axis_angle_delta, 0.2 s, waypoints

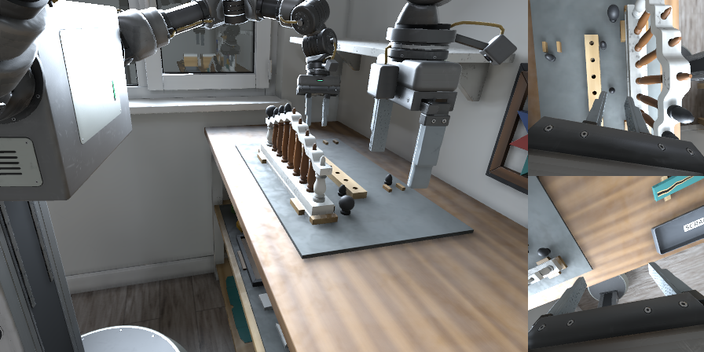R 577 -248 1035, 0 0 -100, 0 -100 0, 110. L 599 271 943, -3 -34 -94, -100 8 1, 32. Base. Camera 372 -642 1187, 9 91 -41, 100 -8 3

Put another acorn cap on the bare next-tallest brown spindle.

right position: 0.0 0.0 0.0
left position: 0.2 0.1 -5.3; rotation: -0.05 -0.88 0.48 0.3
base: 0.0 0.0 0.0
